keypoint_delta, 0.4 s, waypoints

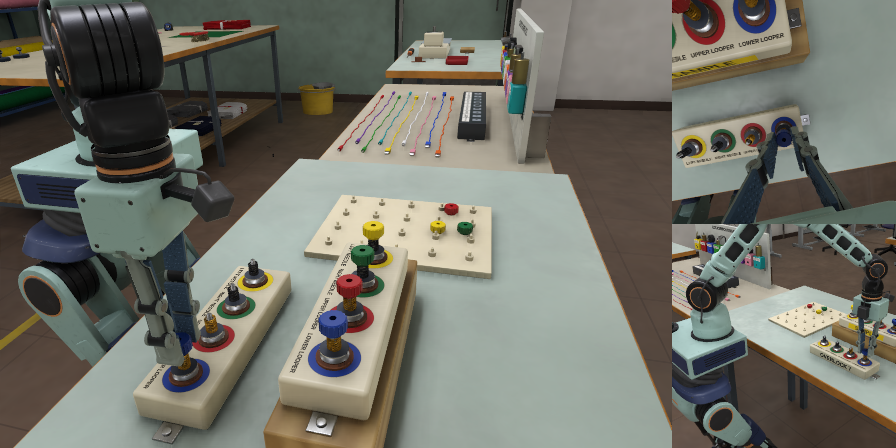R -177 324 394, 0 100 0, -20 0 -98, 25. Base. Camera 1277, -2 46 89, 100 3 0

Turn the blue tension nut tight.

R502500501521500481476500519 B500500500
